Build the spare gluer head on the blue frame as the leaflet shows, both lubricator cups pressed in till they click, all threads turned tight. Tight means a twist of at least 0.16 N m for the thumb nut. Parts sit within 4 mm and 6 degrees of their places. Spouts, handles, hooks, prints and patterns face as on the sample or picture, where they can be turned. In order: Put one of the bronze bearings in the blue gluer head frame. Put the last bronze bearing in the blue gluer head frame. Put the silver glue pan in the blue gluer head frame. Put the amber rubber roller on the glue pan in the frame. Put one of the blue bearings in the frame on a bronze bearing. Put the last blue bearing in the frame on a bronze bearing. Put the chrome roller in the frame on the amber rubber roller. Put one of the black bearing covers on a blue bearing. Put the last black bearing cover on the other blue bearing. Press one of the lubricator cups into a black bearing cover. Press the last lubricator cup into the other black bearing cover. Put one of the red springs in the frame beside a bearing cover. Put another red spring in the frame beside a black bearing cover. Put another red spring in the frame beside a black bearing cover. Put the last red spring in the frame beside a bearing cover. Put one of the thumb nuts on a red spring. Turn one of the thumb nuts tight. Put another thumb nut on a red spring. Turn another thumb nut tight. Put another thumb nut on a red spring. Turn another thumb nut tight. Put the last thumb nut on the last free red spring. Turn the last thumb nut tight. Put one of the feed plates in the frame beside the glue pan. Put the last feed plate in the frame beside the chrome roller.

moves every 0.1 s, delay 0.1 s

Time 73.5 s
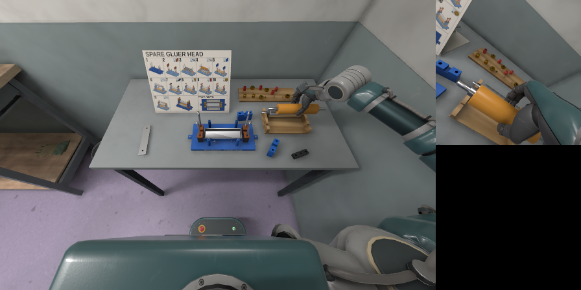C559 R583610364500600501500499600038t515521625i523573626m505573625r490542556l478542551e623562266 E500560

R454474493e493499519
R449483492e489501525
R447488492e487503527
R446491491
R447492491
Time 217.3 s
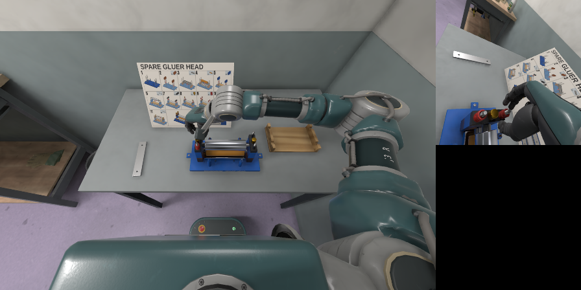C559 R484612333497600502415496553030t515525625i524569625m506569626r490540566l479539560e588565310 E500560

R515471509500506499500t500499500i500501500m500501500
R527478517500508499500
R537490525500510500500
R543501529499511500500e527497479
R544507529499512499500e524497480
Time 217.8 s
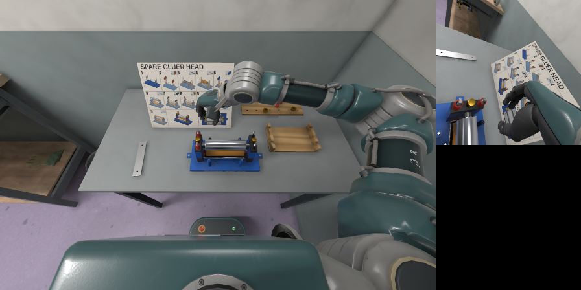C559 R497602342497600502423497563031t515524625i524570625m506570626r490540566l479539560e596559306 E500560

R543510529500512499500
R543510529500512499500
R543510529500511500500
R543510529500511500500
R543510529500512499500
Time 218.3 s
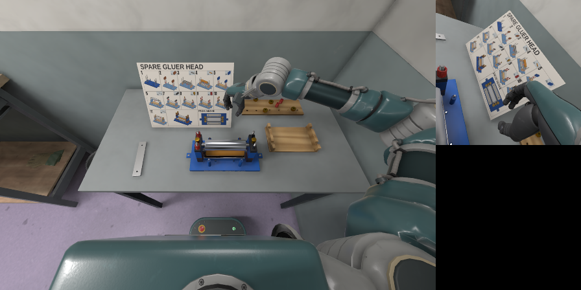C559 R520607358498600501438498578031t515524625i524570625m506570626r490540566l479539560e606559296 E500560

R543510528500512499500
R543510528500512499500e507500491
R543510529500511500500e504499495
R543510529500511500500
R543510529501512499500
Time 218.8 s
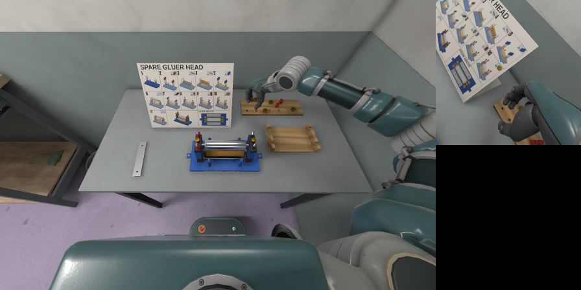C559 R543613374499600501455499589031t515524625i524570625m506570626r490540566l479539560e610560291 E500560

R543509529501512499500
R543510529500512500500
R543510529500511500500
R543510528500511499500
R542511528500512499500e490502512
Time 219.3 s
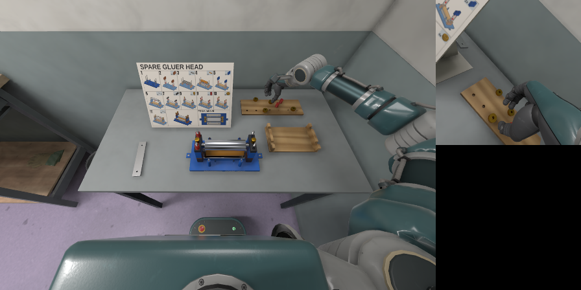C559 R566619390499600501475499597031t515524625i524570625m506570626r490540566l479539560e609562291 E500560

R542512528500512499500
R540516527500512499500
R536521524500511500500
R525522517501508500500
R515518509501506499500
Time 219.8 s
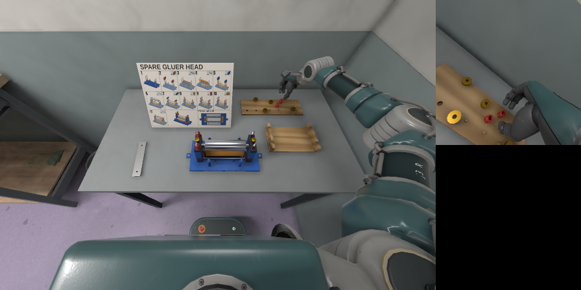C559 R587627404499600500495500600031t515524625i524570625m506570626r490540566l479539560e602565298 E500560

R505510503
hold
hold
R498499498
R499500498
R499502500
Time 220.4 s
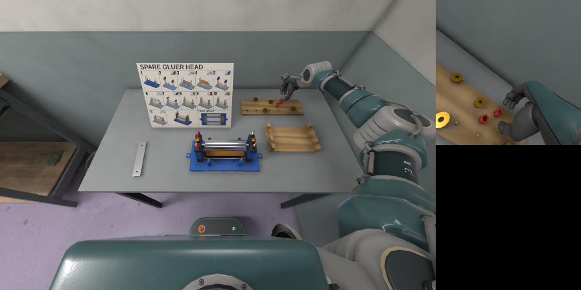C559 R589631406500600500499500600031t515524625i524570625m506570626r490540566l479539560e599567300 E500560

R499506502
R498511504
R498515504t500502500i500497500m500497500
R498516503t500506499i499498500m500497499
R499514501t500502500m500498500
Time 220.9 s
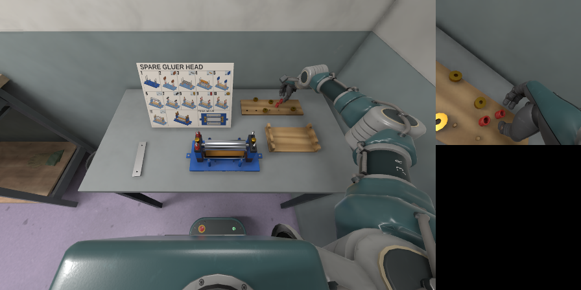C559 R589636408500600500499500600030t515524625i524569625m506569626r490540566l479539560e596570303 E500560

R499510499i500499500
R499505499
hold
hold
hold
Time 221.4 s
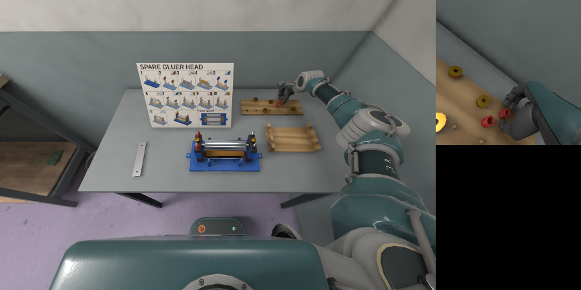C559 R589641409500600500499500600026t515526625i524567625m506568626r490540566l479539560e593573304 E500560

Rt500506500i500495500m500494500
hold
Rt500506500i500495500m500494500
Rt500503499i500499500m500498499
Rt501508498i499496499m500496498r500500499l500500499
Rt500502499i500499499m500498499r499500500l500501500
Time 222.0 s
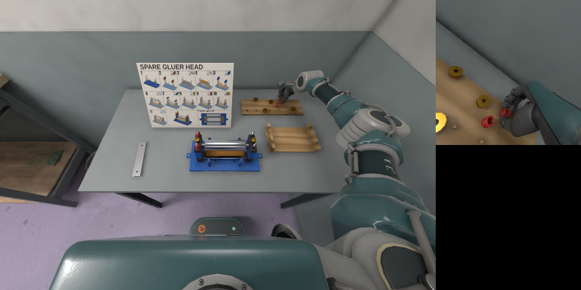C559 R589641409500600500499500600013t515533624i524562625m506561625r490540566l479539560e593573304 E500560

Rt501508498i499495499m500495499r500501498l500500499
Rt501514495i499493498m500493497r500500497l500500497
Rt501517494i499492498m500492497r500500497
Ri499492497r500500497
Rr500500497l501501498
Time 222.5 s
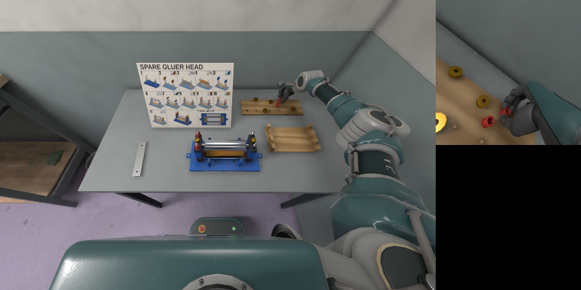C559 R589641409500600500499500600008t516537623i524560625m507559625r490540563l479539556e593573304 E500560

Rt501514495l501501498
Rt501513496i498494498m499493497r500500497l501501498
Rt500512496m499494497l500500498
Rt500511496i499495498r500501497l500500498
R498498497t500510497i499495499m500495498l500500498
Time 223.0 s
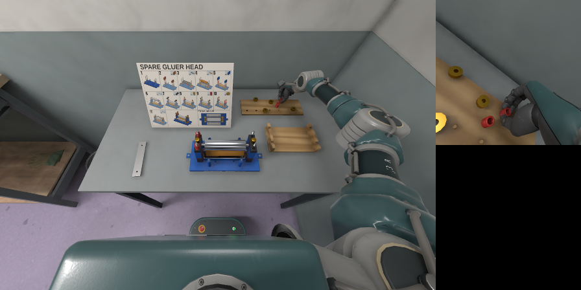C559 R589641409500600500499500600008t515536624i523560625m506558625r490540559l479540553e593573304 E500560

Rl500501498
Rr499501499
Rt500509497i499495498m500496498l500501499
Rt500506498i500497499m500497499r499502499
R499498498t499503499i500499499m500498499r500501500
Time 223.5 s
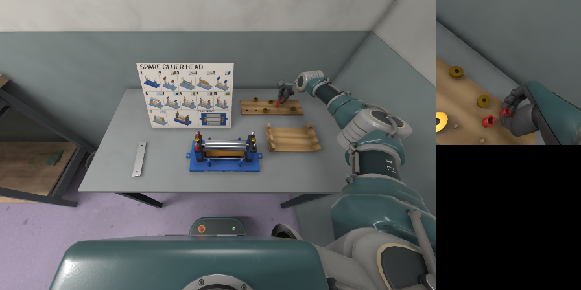C559 R589641408500600500499500600008t515536624i523560625m506559625r490542556l478541551e594573303 E500560

R498493497500499500500r500500501l500500501
R498487496500498500500t499504499i499498500
R494477491501493500500t500509497i499496499m500496498e513489493
R489470485501487500500r500501500
R483469477500483500500t500507498r500501499
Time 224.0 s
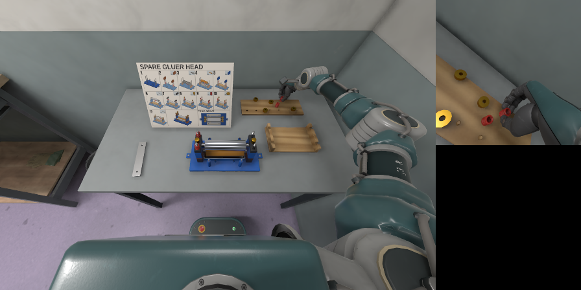C559 R588634406500600501492499600009t515536624i523560625m506559625r490542557l478541552e597570301 E500560

R479473471500481500500t500508498l500500499
R476478467500480500500t501511497i499495499m500494498
R475480466500480501500t501513496i499494498
R475482465499480501500t500511496
R475483465499480500500t500507498i499496499m500496498
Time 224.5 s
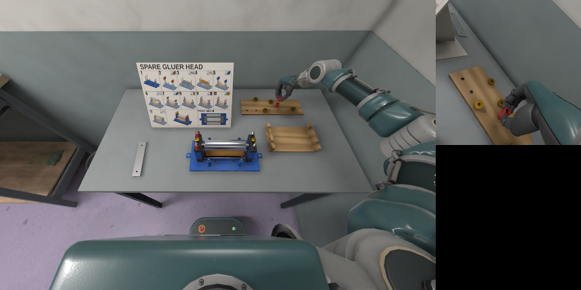C559 R577622391500600502459498591008t515536624i524560625m506559625r490543556l478541551e609565291 E500560

R474483465500480500500t500504498i500498499m500497498e512494484
R474483465500480501500t500503499m500498499l501500501e510493487
R474483465500480501500t500502499i500499499r500499501
R474484465500480500500t500507498i499497499m500497499r500499502l501499502
R474484465499480500500t501513496i499494499m499494498
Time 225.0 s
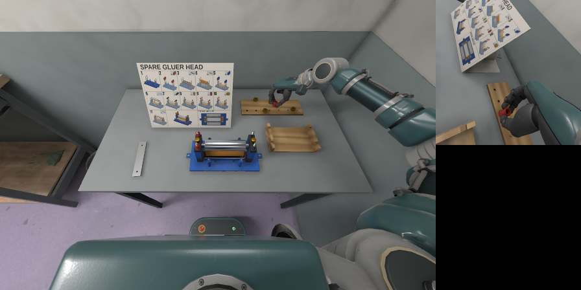C559 R564614373499600502430498571010t515535624i524560625m506559625r490542557l478541552e615562283 E500560

R475483465499480501500t501516494i499493498m499492496r500501500l501500500
R475483466500480501500i498492498r500501498l500501499
R475483465500480500500t500513496i498493498m500493497
R474484465499480500500t500511497l500501499
R474484466499481500500t500510497i499494498m500494498
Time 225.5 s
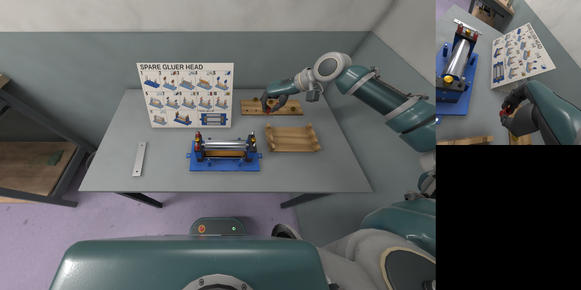C559 R552605355499600502409498542008t515537623i524560625m505558625r490543557l478542552e618560278 E500560

R474485466500481501500t500508497i499496498m500496498e501495499
R475486465500480501500t500505498i500497499m501497499
R475491465499480500500t499504499i500498499m501498499
R476498468499482500500t500505499m500497499r500500501l500499501
R482505477500486500500t500507498i499497499m500496498
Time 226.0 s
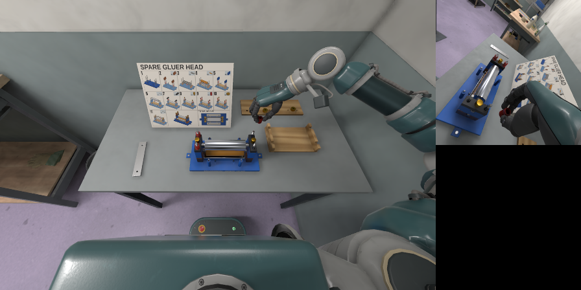C559 R538600336498600501400498505009t515535624i524560625m506559625r490543557l478542551e618559279 E500560

R490509486500491501500r500500499
R495508493t500506498r500500499l500501499
R498503498499499500500m500497499
R499500499l501500500
Rt500508498m500496499
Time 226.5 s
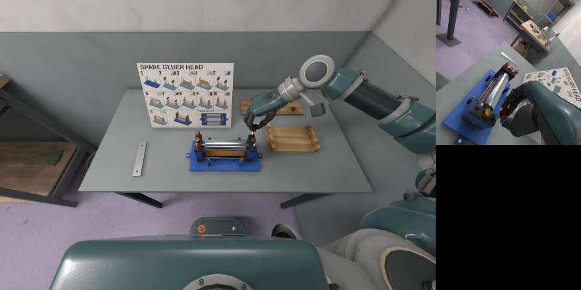C559 R536602333498600500400498496009t515535624i524560625m506559625r490543556l478542551e618561279 E500560

hold
Rm499495498
Rt500506498m499496498
R499500500t500504499i500498500m500497499
Rt500502499i500499500m500498499r500499501l500500501
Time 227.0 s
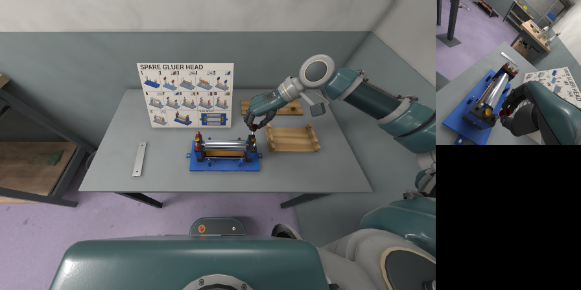C559 R536602333498600500400498496009t515536624i524560625m506559625r490543556l478541551e617561279 E500560

Rt500501499r500499503l500499502
Rm500499499r500499503l501499503
Rr500499503l501499503
R500501499t500506499i499498499m500497499
R500503499499500500500t500510497i499496498m500495498r500500499l500501499
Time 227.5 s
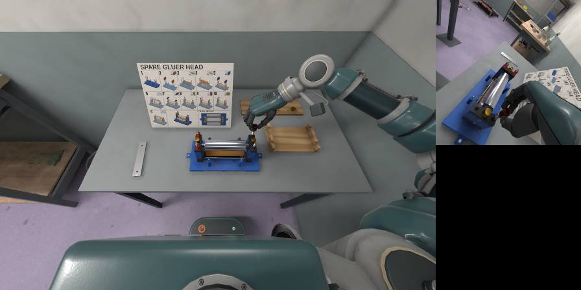C559 R536603333498600500400498496010t515535624i524560625m506559625r490541560l479540555e617561280 E500560

R500505500t501512497i499495499m500494498r500501497
R499507499499500500500t501510497m500495498l500501498
R499508499r499501498l500501498
R499507499t500506498i499496498m500496498r499501498
R499504499t499504499i499497499m500497499
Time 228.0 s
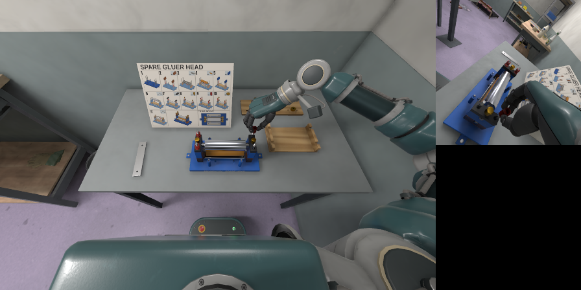C559 R536606333497600498400497496008t515536624i524560626m506558625r490542557l478542552e617562280 E500560

Rt499503499i499498499m500498499r500500501
R499500499t500503499i500499499l501499501
Rt500502499r500499502l501499502
Rt500503499i500499500r500499502
R499502499t500508498i499497500m500497499
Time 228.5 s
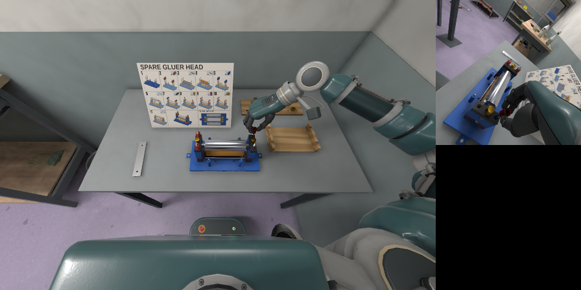C559 R536607333497600498400497496010t515534624i524560625m506558625r490542559l479541553e617562280 E500560

R499508499t501511497i499495499m500495498r500501499l500500499
R499514499r500501498
R499517499t500507498i499496499r500501498l500501498
R499514499t500504499i499497499m500497499r500501498
R499509499t500503499i499498499r500500499
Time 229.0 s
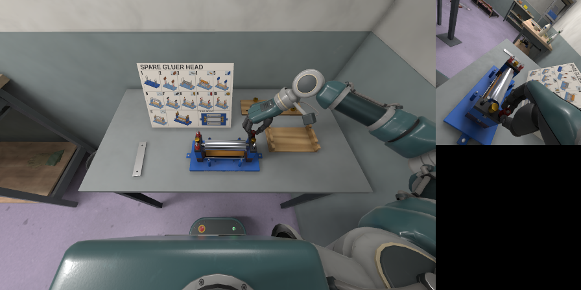C559 R536613333497600498400497497008t515536624i524560625m506558625r490543557l478542552e617564279 E500560

R499504499t500502500i500499500m500499500
Rt500501500i501500500m500500499r500500501l500499501
Rt500500499i500501500m500501500r500500501
Rt500499499i500502500m500502500
Rt500498500i500503500m500502500
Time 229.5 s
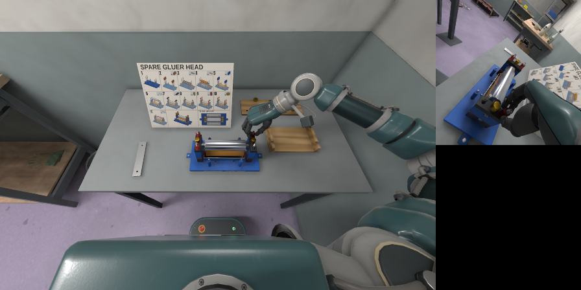C559 R536614333497600498400497496011t515534624i524561625m506560625r490543558l478541552e617565279 E500560

Rt500497500i500503500m500503500
Rt500492500i500507500m500508500r500499502l500500502
Rt500492500r500498504l500500503
Rr500500504l500500503
Rt500497501r500500504l501498503
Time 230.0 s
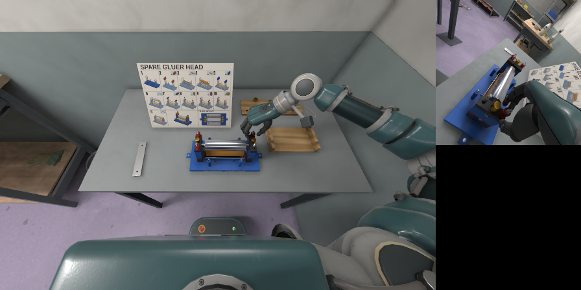C559 R536615333497600498400497496027t515526624i524569625m506568625r490541561l478541555e617565279 E500560

Rl501498503
Rm500501500r500500502l501499503
Rr500500502
hold
Rr500499501
R498495499r500499501
R498487499e501492501
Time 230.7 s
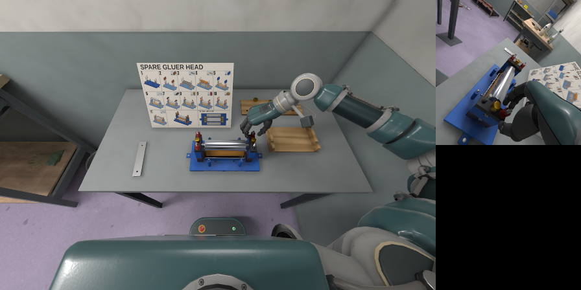C559 R536614333497600498400497496030t515524625i524569625m506569625r490541565l479539559e617565279 E500560

R500478501500503500500
R504472505500507500500
R508475511500512500500
R512485517500516499500
R515495523500519499500
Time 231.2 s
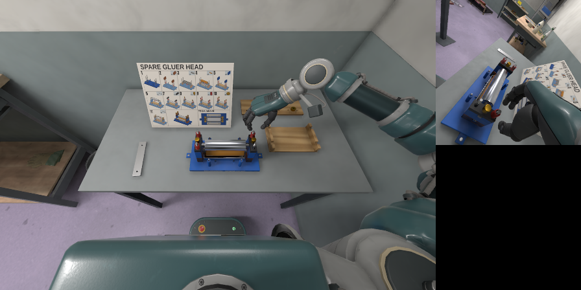C559 R538604336497600499400497506030t515524625i524569625m506569625r490540566l479539559e618560278 E500560

R517502525501520500500
R518506525501520500500
R517508524500520499500
R517508524500520499500
R516509524501519500500
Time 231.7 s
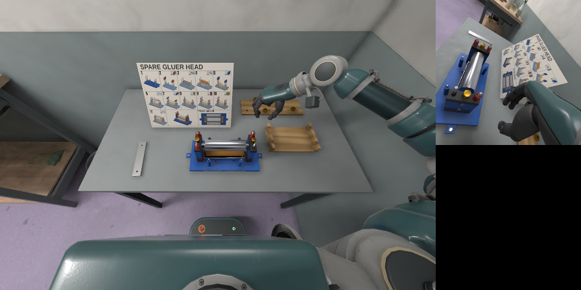C559 R547605349498600499408498540030t515524625i524569625m506569625r490540566l479539559e619560276 E500560

R517509524501519500500
R517510524500520499500
R516510524500520499500
R516510524501520499500e497499506
R517509524501519499500
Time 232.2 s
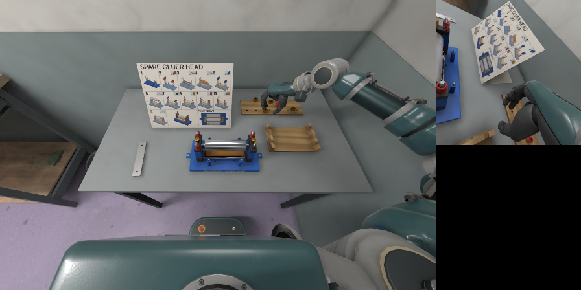C559 R556610362498600500428499570030t515524625i524569625m506569625r490540566l479539559e618561277 E500560

R517508524501519499500
R517509524500520500500
R517509524500520500500
R517509524500520499500
R516509524501520499500
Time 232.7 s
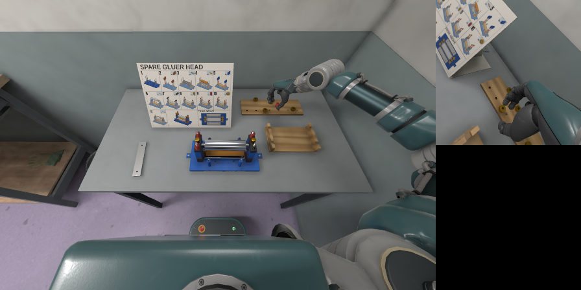C559 R566615375498600500457499590030t515524625i524569625m506569625r490540566l479539559e616562281 E500560

R516510524501520499500
R516511524500519499500
R516512524500519500500
R516512523500520500500
R515514521500520499500e486504516
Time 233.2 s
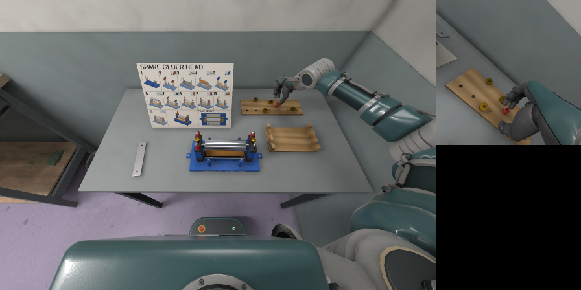C559 R575621389499600500491500600030t515524625i524569625m506569625r490540566l479539559e611564289 E500560

R513517519500519499500
R510518515501517499500
R506517509500512499500
R503512504500507499500
hold
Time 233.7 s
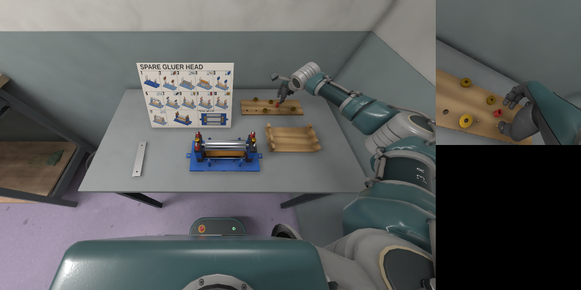C559 R581630398500600500522500598030t515524625i524569625m506569625r490540566l479539559e604568296 E500560

R499500499501501500500
hold
hold
R499502501
R500506502
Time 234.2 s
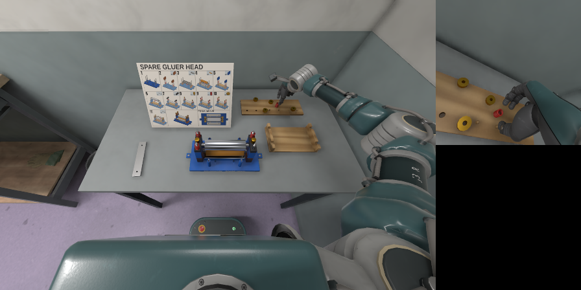C559 R582631399500600501525499597030t515524625i524569625m506569625r490540566l479539559e603568296 E500560

R500512504
R501516504t500502500i499498500m500498501
R500516503t501506499m500499500
R499514501t500502500m500499500
R499509499m500499500
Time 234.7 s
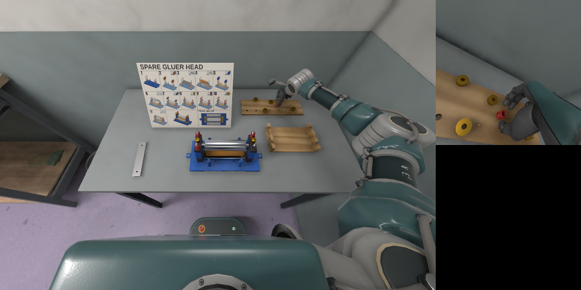C559 R582638401500600500525500597027t515526624i524568625m506568625r490540566l479539559e600571298 E500560

R499505499
R499501499
hold
Rt500504500i500497500m500497500
Rt500506500i500495500m500495500
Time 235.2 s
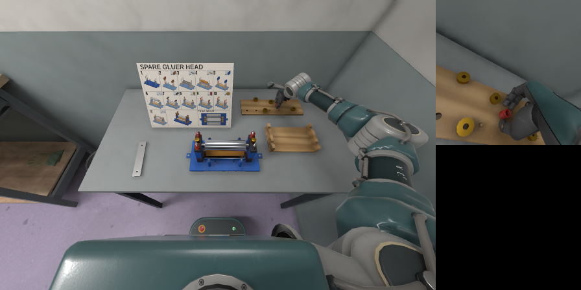C559 R582641401500600501525499597026t515527625i523567625m506567625r490540566l479539559e599573299 E500560

Ri500495500m500495500
Rt500502500
Rt501506498i500497499m500497499r500500499
Rt500502500i500498500m500498500r499500500
Rt500505498i500497499m500497499r500500499
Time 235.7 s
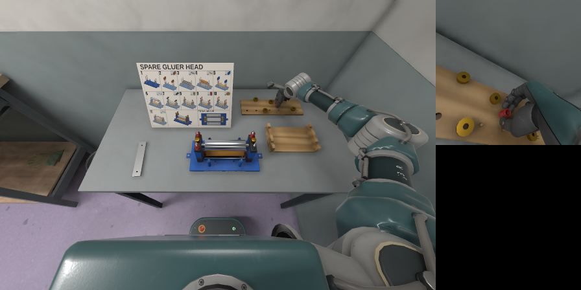C559 R582641401500600501525499597012t515534624i523561625m506561625r490540566l479539559e599573299 E500560

Rt501511496i499494498m500495497r500500497l500500498
Rt502517493i499492497m500492496l501500497
Rt502516495r500500497
Rt501514495r500500497l501501498
Rl501500498
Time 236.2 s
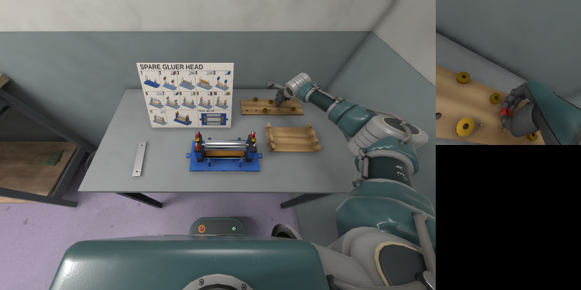C559 R582641401500600501525499597008t516537623i524560625m506560624r490540563l479539557e599573299 E500560

R499494499500499500500r500500497l500500498
R498489498500498500500l500500498
R496481494500493500500r500501497l500500498
R494476489500488500500e513487491
R491474483500484500500l500501498
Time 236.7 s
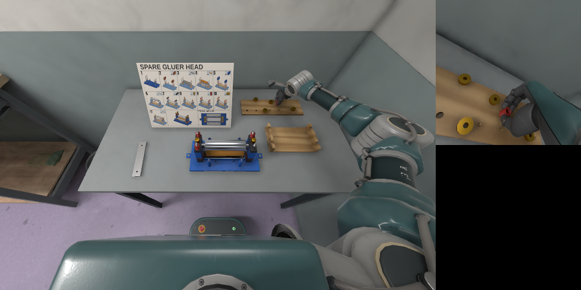C559 R582636400500600501518500598008t515537623i524560625m506560624r490541558l479540553e603570296 E500560

R488477479500482500500
R485481476500481500500t502514495i498492497r499501499
R485483474500481500500
R484484473500481500500r500501499l500501499
R484485473500481500500
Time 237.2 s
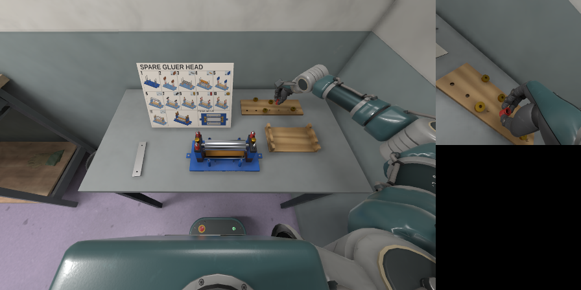C559 R576626390500600501489499599008t515537623i523560625m506560624r490542557l478541551e610566289 E500560

R483486473500481501500
R483487472500481501500
R483488472500481500500
R484488472500481500500
R484488472500481500500
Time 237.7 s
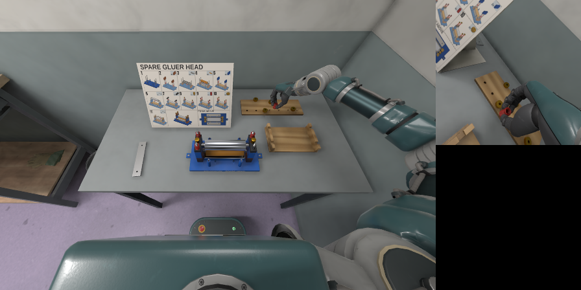C559 R568619376500600501456499590008t516537623i523560625m506560624r490542556l478541551e616563281 E500560

R484488472500481500500
R483488472499481500500
R483487473499481501500e505495491
R483488473500481501500e504494493
R484488473500481500500
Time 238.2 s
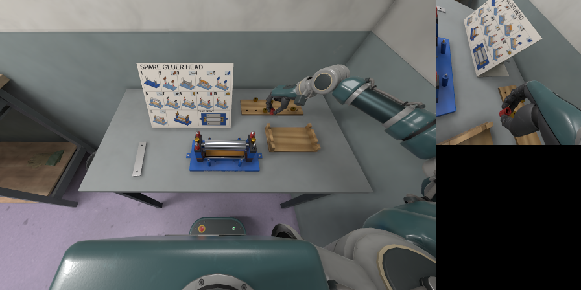C559 R560613362499600501428498570008t516537623i523560625m506560624r490542556l478541551e619561275 E500560

R484488472500481500500
R483487472500481500500
R483488472499482500500
R483487473499482500500
R484488473500481500500
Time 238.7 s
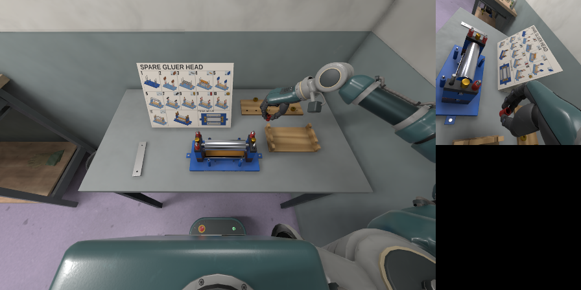C559 R552607348499600501409498541008t516537623i523560625m506560624r490542556l478541551e621559272 E500560

R484488472500481501500
R483488472500481501500
R483489472499481500500
R483490472499481500500
R483492472500481500500
